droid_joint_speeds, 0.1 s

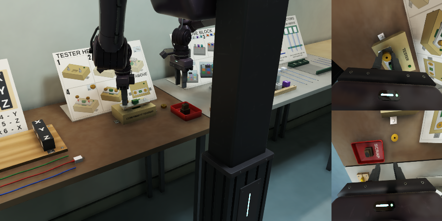R joints 30 35 -49 78 -74 -43 18, 446 -214 117, 0 0 -100, 100 0 0, 38. L joints 18 0 -25 62 -35 -77 118, 482 48 86, 0 0 -100, 87 -50 0, 24. Torso joints 944. Base. Camera -576 530 602, 75 -49 -44, -55 -84 -1

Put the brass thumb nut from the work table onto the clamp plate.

[0.00, 0.00, 0.00, 0.00, 0.00, 0.00, 0.00, 0.66, 0.00, 0.01, -0.02, -0.03, 0.02, 0.03, -0.01, 0.86, 0.000, 0.000, 0.000, 0.00]
